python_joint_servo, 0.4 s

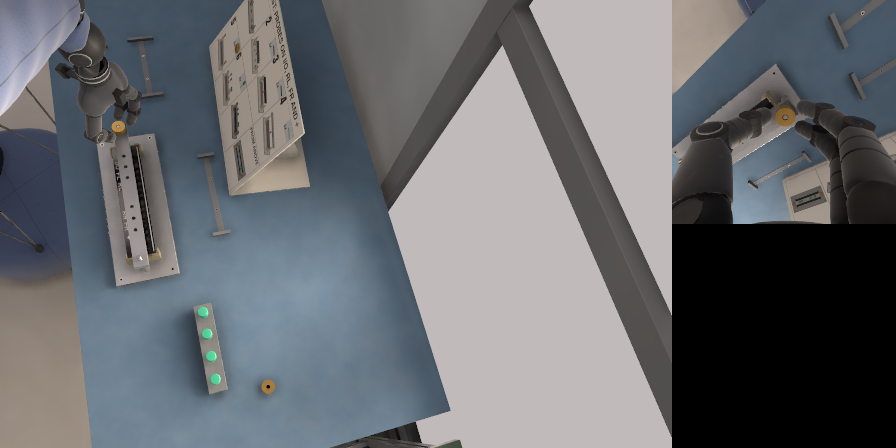R joints 123 31 -120 136 -63 11 121, 529 -114 963, 0 0 -100, 36 93 0, 31, tips 0 -27 177, 15 26 178, -15 26 178. Torso joints 649. Base. Camera 876 -682 2002, 13 36 -93, 99 6 16
arm.servo_j([2.138, 0.542, -2.087, 2.370, -1.099, 0.198, 2.117])
arm.gripper.move(0.031)
arm.move_thumb(0.000, -0.027, 0.177)
arm.move_index(0.015, 0.026, 0.178)
arm.move_middle(-0.015, 0.026, 0.178)
torso.move(0.649)
base.move(0.000, 0.000, 0.000)

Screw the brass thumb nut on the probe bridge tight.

arm.servo_j([2.151, 0.533, -2.105, 2.367, -1.080, 0.199, 1.324])
arm.move_thumb(0.000, -0.028, 0.176)
arm.move_middle(-0.015, 0.027, 0.178)
